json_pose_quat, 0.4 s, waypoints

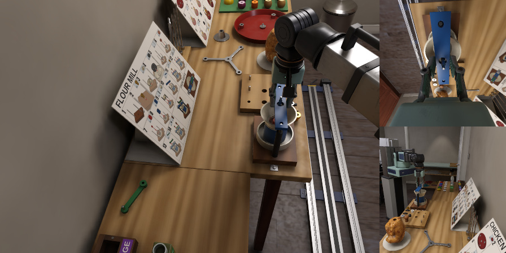R 596 -224 191, 1 1 -100, 86 51 1, 32. Camera 377 333 779, 48 -44 -76, -76 -64 -11
{"arm": {"position": [0.596, -0.224, 0.191], "rotation": [0.002, 0.494, 0.870, 0.005], "gripper": 0.032}}

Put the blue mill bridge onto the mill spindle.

{"arm": {"position": [0.595, -0.223, 0.181], "rotation": [0.002, 0.486, 0.874, 0.003], "gripper": 0.023}}
